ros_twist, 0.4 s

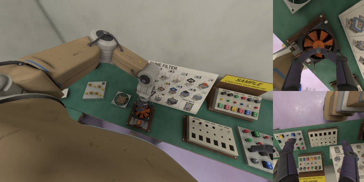R 271 -365 312, 0 0 -100, 0 100 0, 126, tips 0 -74 146, 0 74 147. L 322 114 82, 0 0 -100, 94 -35 0, 10, tips 0 13 146, 0 -13 146. Base. Head 28 55. Camera 80 32 646, 50 27 -82, 47 -88 0

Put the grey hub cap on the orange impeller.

right_twist: {linear: {x: 0.000, y: 0.000, z: 0.000}, angular: {x: 0.00, y: 0.00, z: 0.00}}
right_gripper: {position: 0.126}
right_thumb: {thumb_x: 0.000, thumb_y: 0.000, thumb_z: 0.000}
right_index: {index_x: 0.000, index_y: 0.000, index_z: 0.000}
left_twist: {linear: {x: 0.000, y: 0.003, z: -0.002}, angular: {x: 0.00, y: 0.00, z: 0.00}}
left_gripper: {position: 0.000}
left_thumb: {thumb_x: 0.000, thumb_y: 0.000, thumb_z: 0.000}
left_index: {index_x: 0.000, index_y: 0.000, index_z: 0.000}
cmd_vel: {linear: {x: 0.000, y: 0.000}, angular: {z: 0.000}}
head: {pan: 0.00, tilt: 0.00}
